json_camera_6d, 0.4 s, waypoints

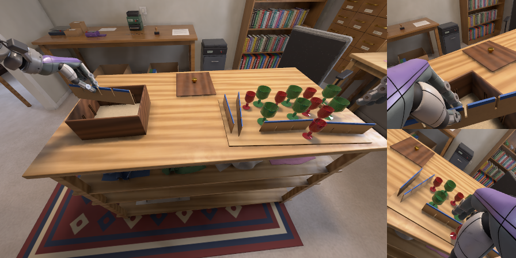R 340 -14 237, 0 67 74, 0 -74 67, 96, tips 15 -12 123, 21 106 124, 4 106 125, -13 107 122. L -352 -146 497, 44 61 66, -12 77 -63, 0, tips 15 -38 124, 24 -51 126, 6 -52 126, -10 -37 62. Base. Head 0 48. Camera 457, 0 -67 -74
{"right": {"position": [0.340, -0.014, 0.237], "rotation": [-1.000, -0.001, -0.001, 0.000, -0.743, 0.670], "gripper": 0.096, "thumb": [0.015, -0.012, 0.123], "index": [0.021, 0.106, 0.124], "middle": [0.004, 0.106, 0.125], "ring": [-0.013, 0.107, 0.122]}, "left": {"position": [-0.352, -0.146, 0.497], "rotation": [0.889, -0.196, -0.413, -0.121, 0.771, -0.626], "gripper": 0.000, "thumb": [0.015, -0.038, 0.124], "index": [0.024, -0.051, 0.126], "middle": [0.006, -0.052, 0.126], "ring": [-0.010, -0.037, 0.062]}, "base": [0.000, 0.000, 0.000], "head": [0.000, 0.837]}

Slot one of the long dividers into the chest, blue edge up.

{"right": {"position": [0.341, -0.014, 0.237], "rotation": [-1.000, -0.001, -0.001, 0.000, -0.742, 0.670], "gripper": 0.096, "thumb": [0.015, -0.012, 0.123], "index": [0.021, 0.106, 0.124], "middle": [0.004, 0.106, 0.125], "ring": [-0.013, 0.107, 0.122]}, "left": {"position": [-0.355, -0.143, 0.503], "rotation": [0.892, -0.195, -0.408, -0.117, 0.772, -0.625], "gripper": 0.000, "thumb": [0.016, -0.047, 0.121], "index": [0.023, -0.047, 0.125], "middle": [0.005, -0.047, 0.124], "ring": [-0.010, -0.037, 0.062]}, "base": [0.000, 0.000, 0.000], "head": [0.000, 0.836]}
